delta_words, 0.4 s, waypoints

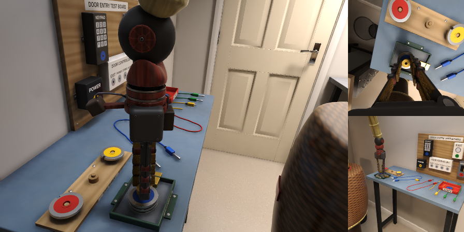R -37 314 341, 0 100 0, -16 0 99, 26. Camera 372, 3 43 90, 100 -7 0

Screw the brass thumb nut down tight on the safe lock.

R down 1 tipaway 0 open 11
